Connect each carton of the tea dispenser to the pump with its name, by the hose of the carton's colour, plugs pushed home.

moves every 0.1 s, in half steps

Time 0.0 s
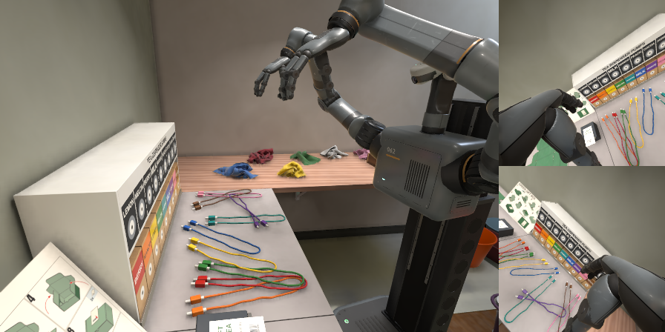C520 R526517515499600500404499472096t517487622i529606624m506607625r482607621e600530572 L535510406500600500595500530096t517513622i529394623m506393625r482393621e621509366

R503502503 L503502503
B500500495
R503502503 L503500503 B500500484
B500500469
R502504510 L500500508 B500500453
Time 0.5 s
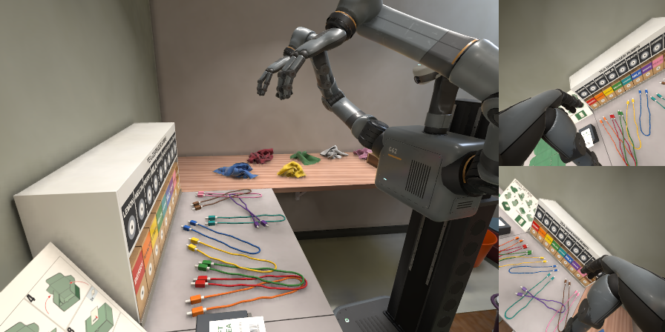C520 R531516519499600501403499476096t517487622i529606623m506607625r482607621e603530574 L534509410499600501597500525096t517513622i529394623m506393625r482393621e617509368

R495508520 L492502520 B499500442
B500500434
L480508528 B501500428
R493508513 B501500424
B500500424
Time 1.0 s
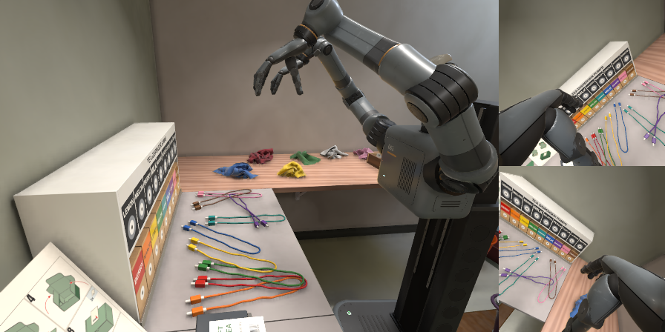C520 R548517555500600500400500502096t517487622i529606623m506607625r482607621e632531586 L523511448500600500600500500096t517513622i529394623m506393625r482393621e593509386

B500500427
B500500432
B500500439
B500500450
R496504499 B500500463
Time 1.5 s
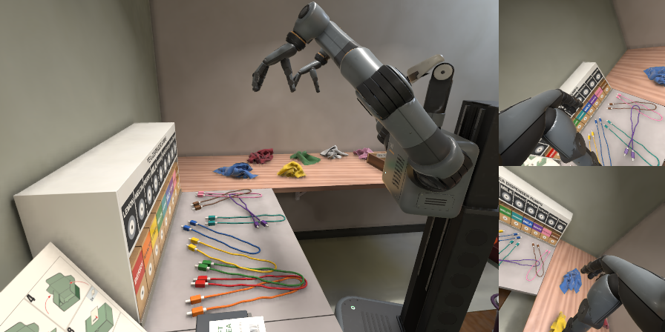C520 R571517578499600501403499525096t517487622i529606623m506607625r482607621e662531590 L523510480500600500597500477096t517513622i529394623m506393625r482393621e576509405

L500498497 B500500477
hold
R497504500 L497502497 B507500499
B519500502
L490504505 B534500501
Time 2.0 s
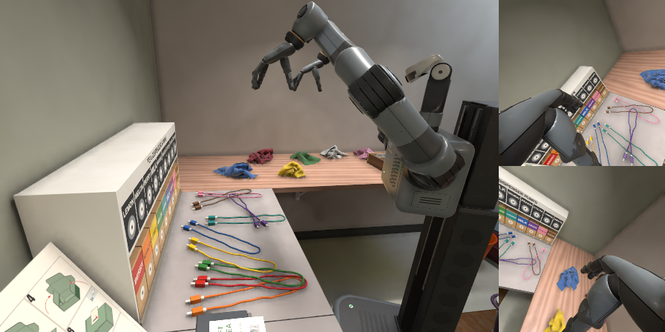C520 R573516580499600501404498527096t517487622i529606623m506607625r482607621e663531591 L523509483499600501597501475096t517513622i529394623m506393625r482393621e571509408

B546500500
B555500500
B560500500
B563500500
B561500501
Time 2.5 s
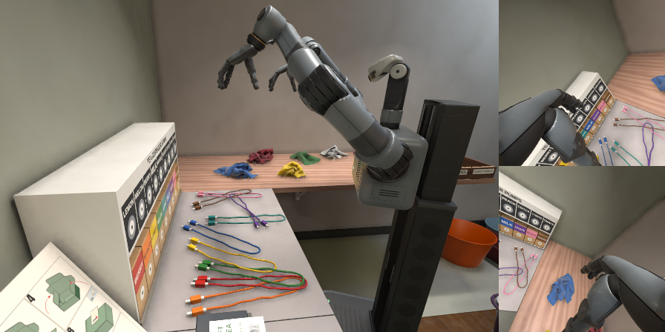C520 R540517589500600501404499528096t517487622i529606623m506607625r482607621e631530598 L488510492500600501596500474096t517513622i529394623m506393625r482393621e541510414

B557501507
B548501505
B537500497
B523500493
R521494495 B509500497
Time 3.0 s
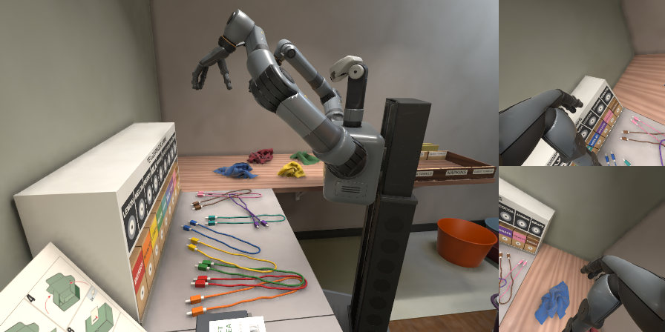C520 R520519601500600499404500528096t517487622i529606623m506607625r482607621e613531604 L469510504500600499596500474096t517513622i529394623m506393625r482393621e521509420

B501500511
B498500529
L508496459 B499500547
R500498492 B499500562
B499500570
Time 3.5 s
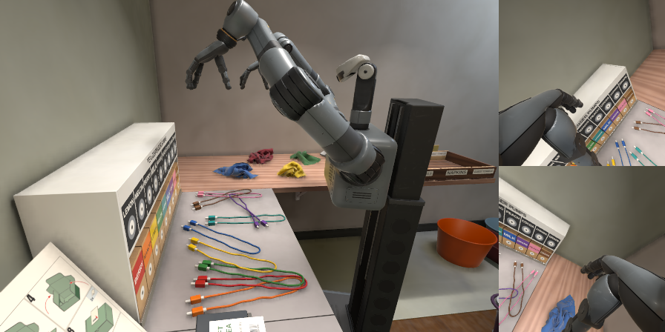C520 R507514574499600503401498513096t517487622i529606623m506607625r482607621e598530604 L471509471499600503599501488096t517513622i529394623m506393625r482393621e528509409

L488510557 B500500569
B501500566
B501500562
B501500555
B500500542
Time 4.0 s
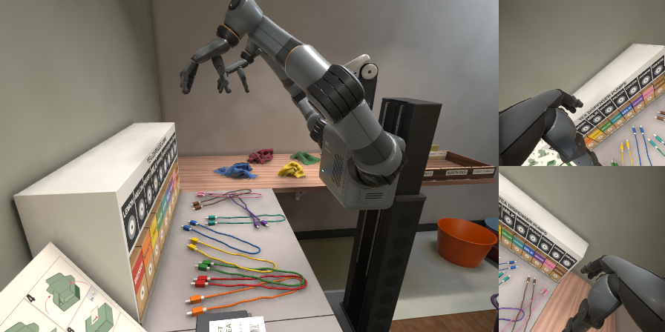C520 R486517557500600500400500493096t517487622i529606623m506607625r482607621e570531598 L472510448500600500600500509096t517513622i529394623m506393625r482393621e545509395

L502498504 B500500524
R499510521
R499510521 L495500523
hold
hold
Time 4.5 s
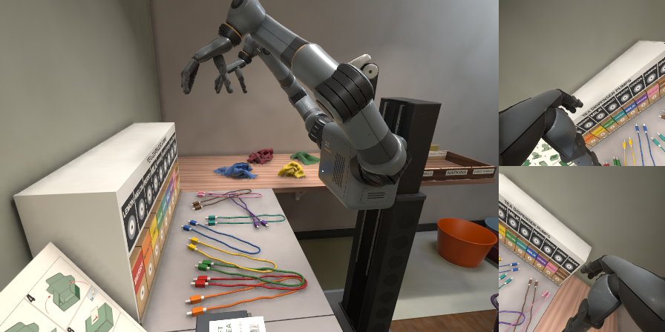C520 R483517553499600500401499489096t517487622i529606623m506607625r482607621e566531597 L474510444500600500599500513096t517513622i529394623m506393625r482393621e548509393

hold
hold
hold
hold
hold
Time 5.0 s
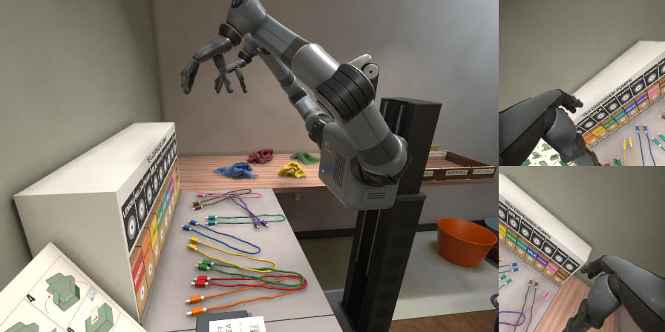C520 R483517552499600500401499489096t517487622i529606623m506607625r482607621e565531597 L474510443500600500599500513096t517513622i529394623m506393625r482393621e548509393

hold
R503502503500500500500 L500500503
Lm500513500r500505501
Lm500539491r502527499
Li500501500m500556469r505559478
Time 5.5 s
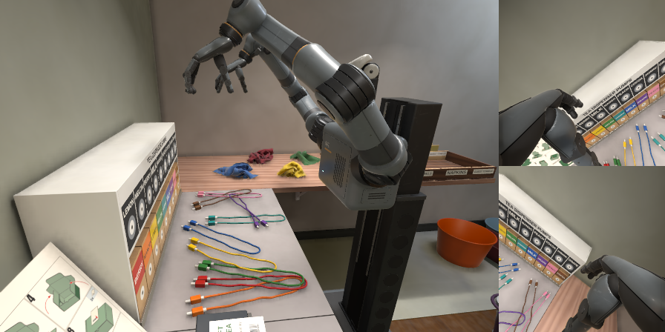C520 R484516552499600501401499489096t517487622i529606623m506607625r482607621e566531597 L474510443500600500599500513088t517513622i529394624m506421620r484412622e548509393

L499502501m500546455r504558453
Lm500523461r502534450
Lm500506480
Lm500501493r500501489
Lr500500496
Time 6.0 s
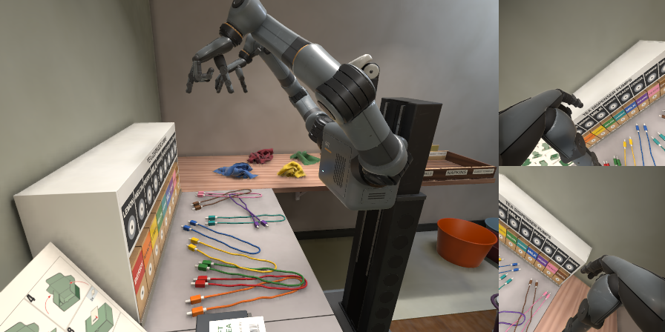C520 R484516552499600501401499489096t517487622i529606623m506607625r482607621e566531597 L474510443500600500599500513071t517513622i529395624m506456575r487460568e548509393

L501510501501506499500t500496501i499509501
L510534498504520496500t500490502i499515502
L520558494508534494500t500489501i499515497
L528578488510544493500t500488500i499513491
L536590485510550493500t500489495i499512485
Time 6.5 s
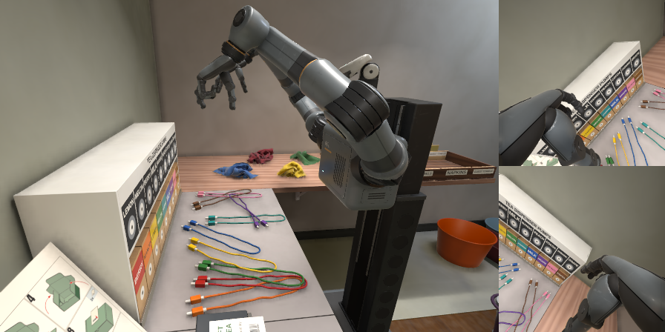C520 R484516552499600501401499489096t517487622i529606623m506607625r482607621e566531597 L479523441505600505599496486046t517499623i527416619m506456575r487460567e551516382

L542596487510550493500t500487487i499511488e564562401
L543596489510550493500t500488485i499510493e570558413
L545596490510550493500t500490489i499510498e572556422
L546596488508548494500t500490495i499511500e574552432
L546596488507548496500t500490498i499507500e576544442
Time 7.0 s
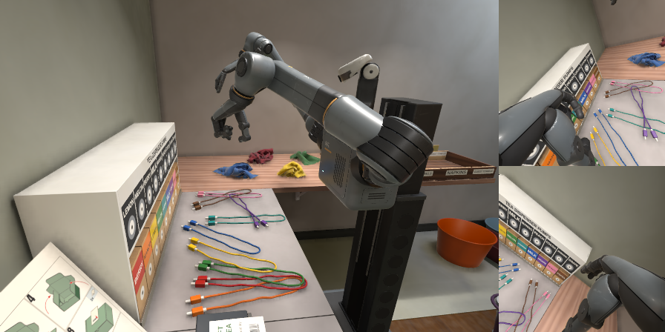C520 R484516552499600501401499489096t517487622i529606623m506607625r482607621e566531597 L492549437512599508582494444019t517480608i526433609m506456575r487460567e562529365

L548594490506548497500t500489500i500505500
L548594490504550498500t500492500i500503500
L546594491504550501500t500498500i500501499
L546596491503550503500t500500498i499507497m500500498r500500498
L546596488502548504500t500502500i500501500m500501500r500501500
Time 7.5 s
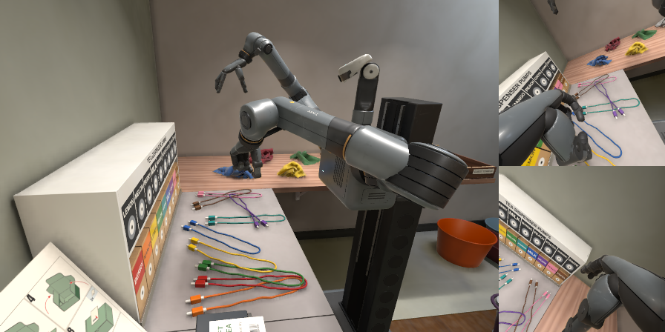C520 R484516552499600501401499489096t517487622i529606623m506607625r482607621e566531597 L505574434514599505548498413008t517472607i525440607m506456574r487460566e572537357

L542594482500542506500t500498500m500500501r500500501
L539594473500534506500t501494499i500504499m500500499r500500499
L536594468500528506500t500499500i500499500m500499500r500499500
L536594465499524507500t500499500
L533594462499520507500m500500501r500500501
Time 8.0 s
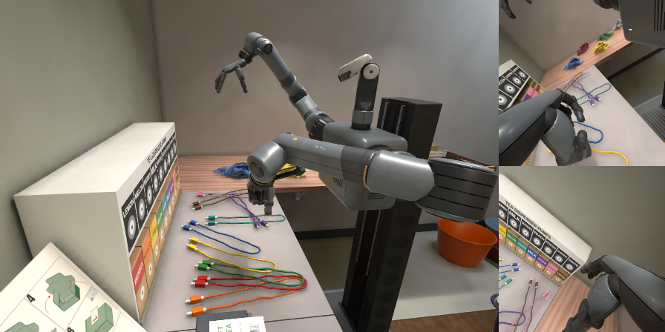C520 R484516552499600501401499489096t517487622i529606623m506607625r482607621e566531597 L515599425509600502522500402006t518470607i525439608m506456574r487459566e583542353

L531594461499518507500
L528596461499516507500
L527596462497516509500
L524594465497516509500
L520586472497514509500
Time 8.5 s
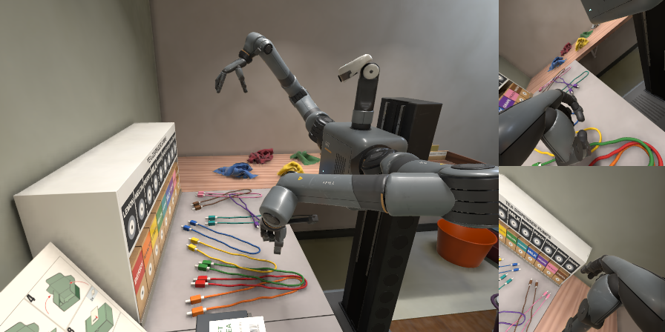C520 R484516552499600501401499489096t517487622i529606623m506607625r482607621e566531597 L523624414502600501507501400006t518469607i525438608m506456575r487460567e590543352

L514572485499508504500
L507554496499504501500
L501530501
L499514501
hold
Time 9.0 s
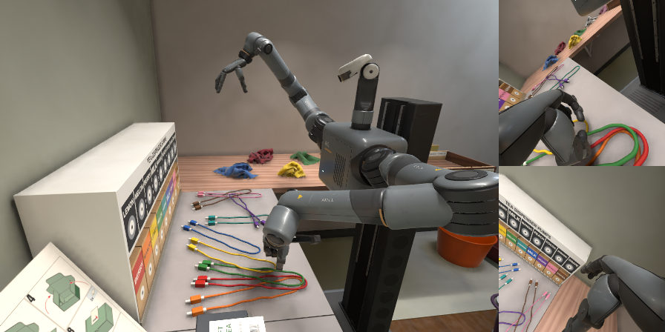C520 R484516552499600501401499489096t517487622i529606623m506607625r482607621e566531597 L524633412500600500504500400006t518469607i525438608m506456575r487460567e590546352

hold
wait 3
L499504507
hold
L499504507
hold
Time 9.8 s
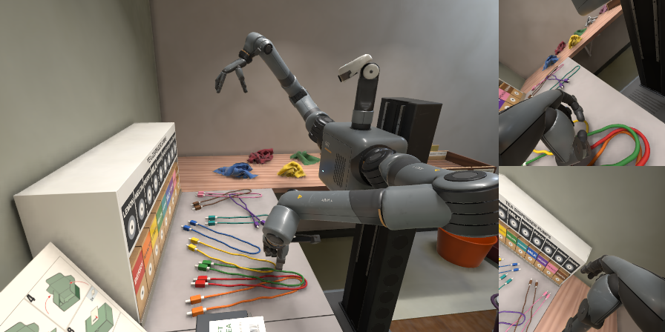C520 R484516552499600501401499489096t517487622i529606623m506607625r482607621e566531597 L524633412500600500504500400006t518469607i525438608m506456575r487460567e589547352

hold
L499506504
L500520503e504494501
L501536501
L500538500500500500500
R497504503 L501536501
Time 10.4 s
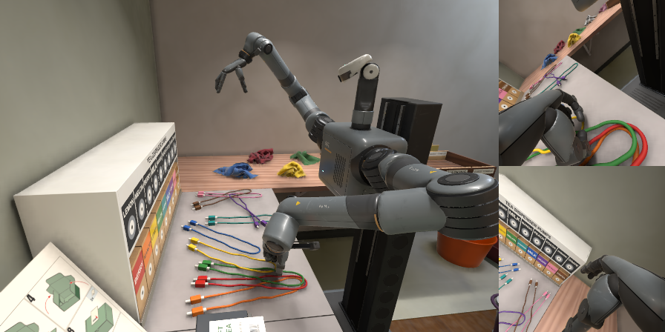C520 R484516552499600501401499489096t517487622i529606623m506607625r482607621e566531597 L524639412500600500504500400006t518469607i525438608m506456575r487460567e587548351

L500528503
L500520503
L500514503
Lt499501501
Lt499501502
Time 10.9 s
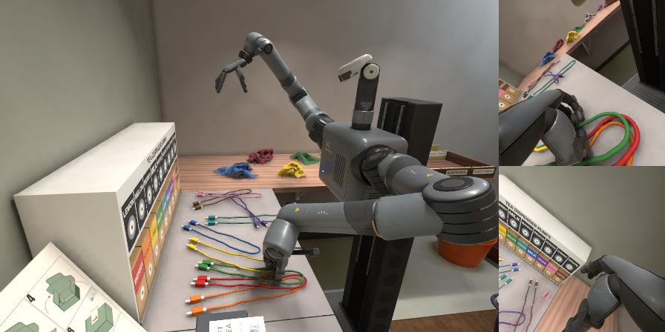C520 R484516552499600501401499489096t517487622i529606623m506607625r482607621e566531597 L524642411499600500504500400005t518469606i525438608m506456575r487460567e586550351

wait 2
Lt500497502i500504501
L500506506
Lt500502501i500505500
L500506506i500505500
Li500505499
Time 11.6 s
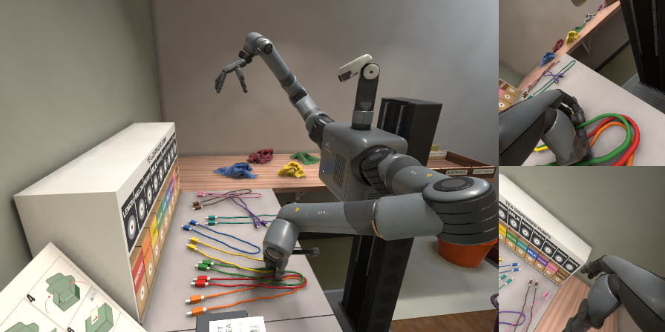C520 R484516552499600501401499489096t517487622i529606623m506607625r482607621e566531597 L524642411500600500504500400001t518468607i525444609m506456575r487460567e586550351

Li500505500
L500504503i500505500
Li500505500
Li500505499
Lt500498500i500502498
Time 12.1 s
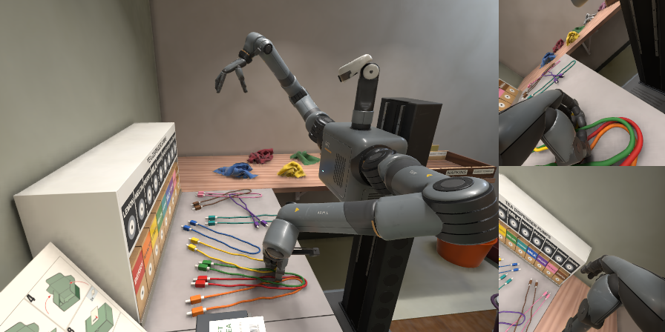C520 R484516552499600501401499489096t517487622i529606623m506607625r482607621e566531597 L524642411500600500504500400000t518469607i524451609m506456575r487460567e586550351

Lt500495499i500503497m500500497r500500497
hold
Li500504498m500500497r500500497
Lt500496500m500500497r500500497
Lm500500497r500500497
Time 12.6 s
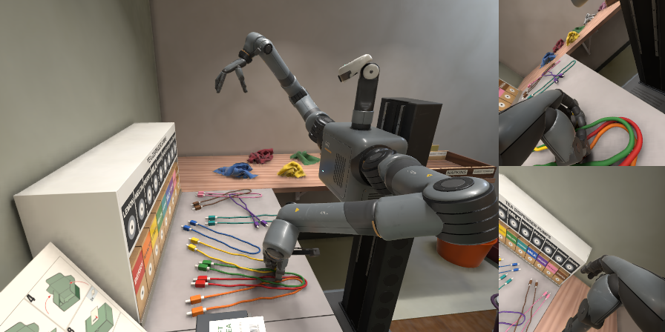C520 R484516552499600501401499489096t517487622i529606623m506607625r482607621e566531597 L524642411500600500504500400000t518467607i524450609m506456570r487460562e587550351

L500506506t500495499i500504497m500500497r500500497
Li500505497m500500497r500500497
L500504506m500500497r500499498
Lm500500497r500499498
Lr500499499
Lr500499499
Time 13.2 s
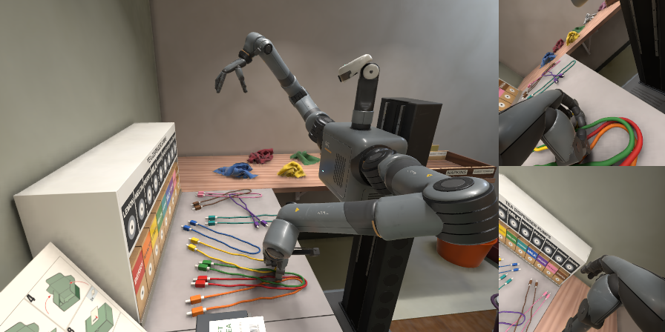C520 R484516552499600501401499489096t517487622i529606623m506607625r482607621e566531597 L524642411500600500504500400000t518467607i524450609m506456565r487458558e587550351

L499506504
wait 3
L500496506
L502486504
L499474504
L496462504
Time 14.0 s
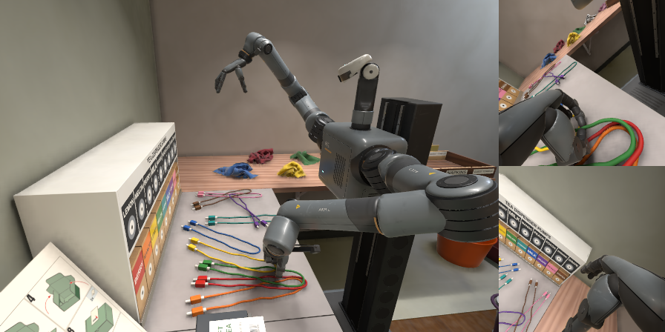C520 R484516552499600501401499489096t517487622i529606623m506607625r482607621e566531597 L524640411500600500504500400000t518467607i524450609m506456565r487458558e588548351

L492448509
L486436512
L479420513
L474406517
L471398519
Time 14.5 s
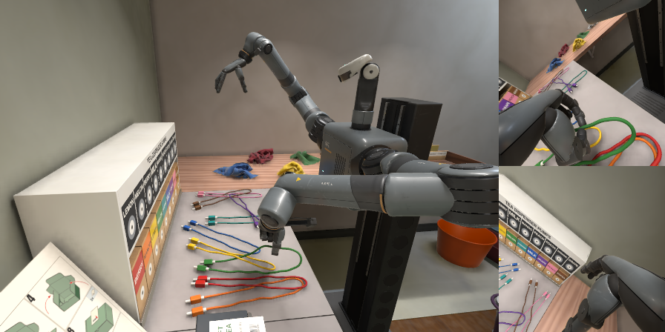C520 R484516552499600501401499489096t517487622i529606623m506607625r482607621e566531597 L520619414499600500504500400000t518467607i524450609m506456565r487458558e590543352

L471398519
L470400518
L470400518
L468398520
L468398520
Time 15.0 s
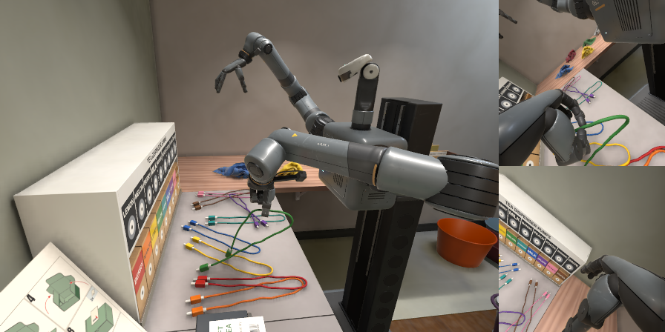C520 R484516552499600501401499489096t517487622i529606623m506607625r482607621e566531597 L512591418499600501504501400000t518467607i524450609m506456565r487458558e585540353

L471398517e489484506
L475396515e490480507
L481394512
L486396509
L492402506
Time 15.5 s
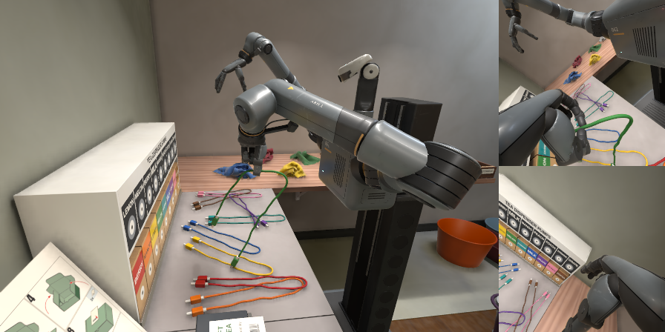C520 R484516552499600501401499489096t517487622i529606623m506607625r482607621e566531597 L507562421500600501504501400000t518467607i524450609m506456565r487458558e576537356

L496412504
L497428503
L497448503
L499472504499500499500
hold
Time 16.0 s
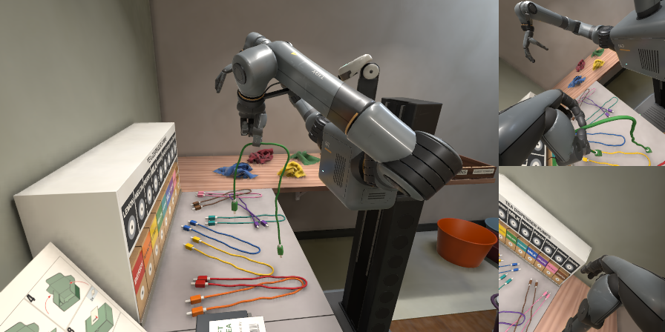C520 R484516552499600501401499489096t517487622i529606623m506607625r482607621e566531597 L507545421500600501504501400000t518467607i524450609m506456565r487458558e570534359

hold
hold
hold
hold
hold
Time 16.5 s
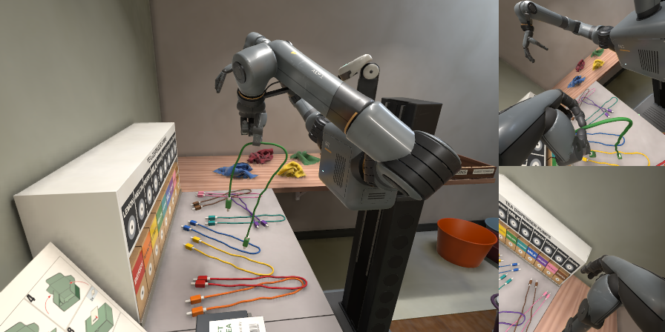C520 R484516552499600501401499489096t517487622i529606623m506607625r482607621e566531597 L507545421500600500504500400000t518467607i524450609m506456565r487458558e570534359

hold
hold
hold
hold
hold
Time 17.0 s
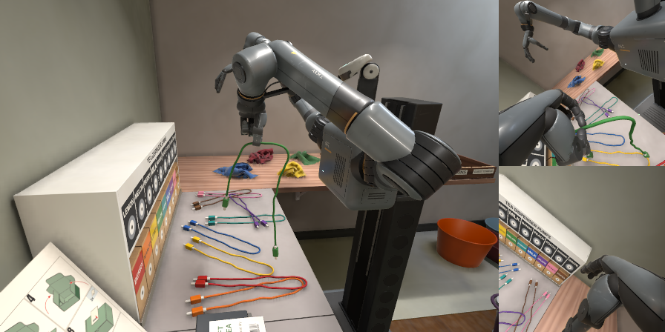C520 R484516552499600501401499489096t517487622i529606623m506607625r482607621e566531597 L507545421500600501504501400000t518467607i524450609m506456565r487458558e570534359

hold
hold
hold
hold
hold
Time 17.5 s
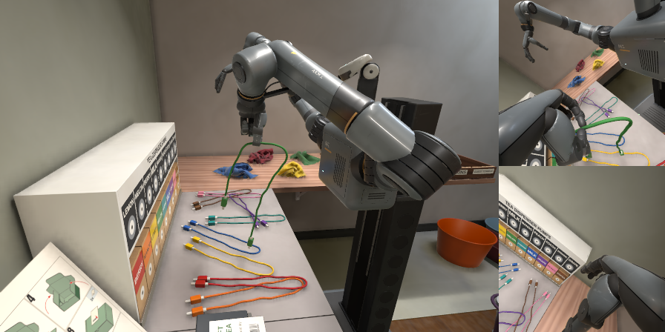C520 R484516552499600501401499489096t517487622i529606623m506607625r482607621e566531597 L507545421500600501504501400000t518467607i524450609m506456565r487458558e570534359

hold
hold
hold
hold
hold
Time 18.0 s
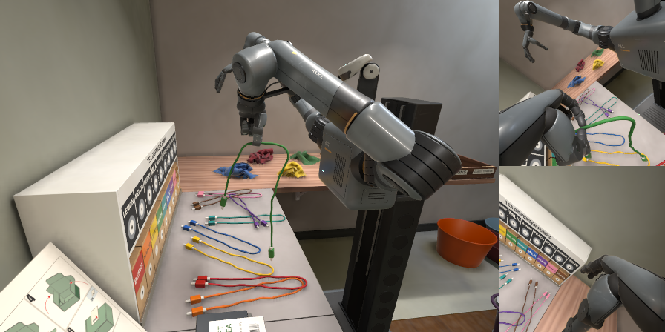C520 R484516552499600501401499489096t517487622i529606623m506607625r482607621e566531597 L507545421500600501504501400000t518467607i524450609m506456565r487458558e570534359

hold
hold
hold
hold
hold
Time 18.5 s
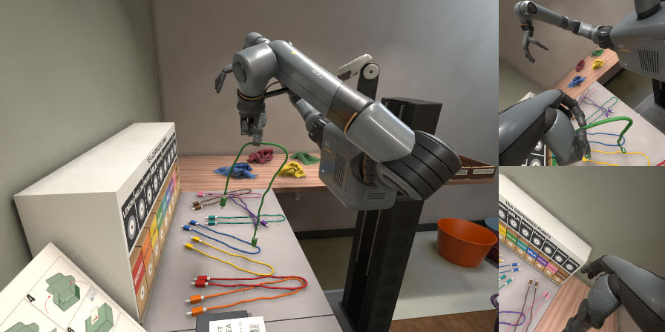C520 R484516552499600501401499489096t517487622i529606623m506607625r482607621e566531597 L507545421500600501504501400000t518467607i524450609m506456565r487458558e570534359

hold
hold
hold
hold
hold
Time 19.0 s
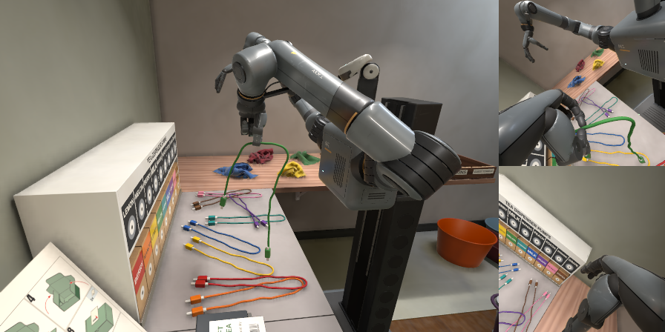C520 R484516552499600501401499489096t517487622i529606623m506607625r482607621e566531597 L507545421500600501504501400000t518467607i524450609m506456565r487458558e570534359

hold
hold
hold
hold
hold
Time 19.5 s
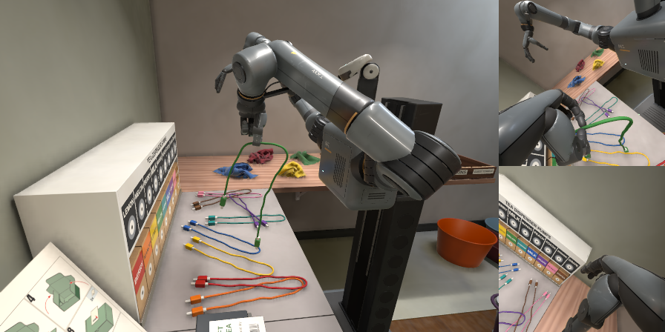C520 R484516552499600501401499489096t517487622i529606623m506607625r482607621e566531597 L507545421500600501504501400000t518467607i524450609m506456565r487458558e570534359

hold
hold
hold
hold
hold
